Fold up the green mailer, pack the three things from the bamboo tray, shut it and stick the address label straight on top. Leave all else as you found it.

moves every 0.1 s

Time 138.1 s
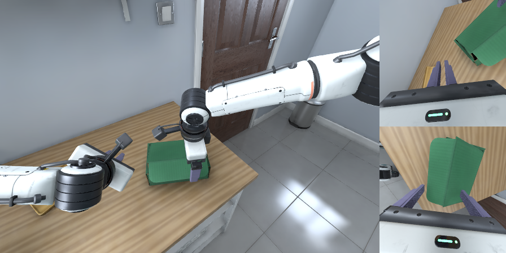C541 R499617334497597523485476596123e570525305 L442606333481561577586548483006e384544269

R500499496508501501500 L516511496522489473500e499537492
R500501498507501501500 L516511496522489473494e504538494
R500504500507501501500 L519514497522489474500e513543499
R500506502506500501500 L523519498520490475500
R499506503505500501500 L527524499514493483500
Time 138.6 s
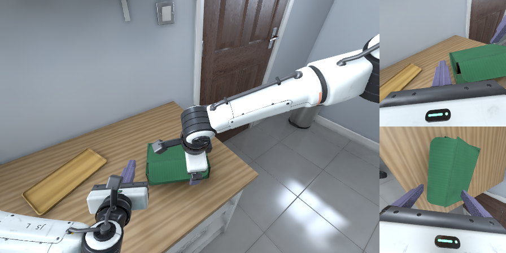C541 R499618334495593536487463592123e570523305 L453616331487536593599503513000e389567267

R499506504504500501500 L526527500507497492500
R499507504504500501500 L517524501
R499507504504500500500 L507518501e510507503
R499504505 L502509501500500500500e505502502
R500499508
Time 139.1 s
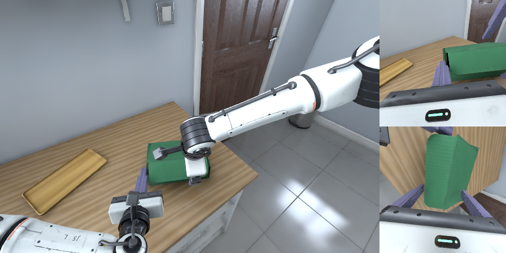C541 R498621337495591542487458590123e569526306 L459625331486532594599498515000e398577269

R500489507 L500501500
R500479505
R499474505
R499474506e502485496
R499475508e503486496
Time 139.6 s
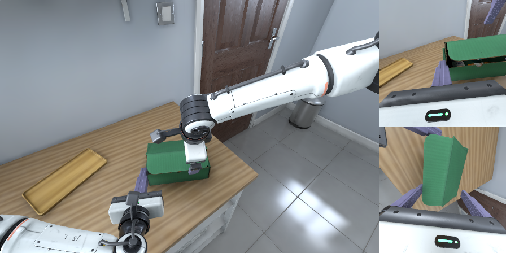C541 R498609340494591542487458590123e571520304 L459625331486532594599499515000e398578269

R499476509e503487496
R499478510
R498481510
R499487508
R500494504
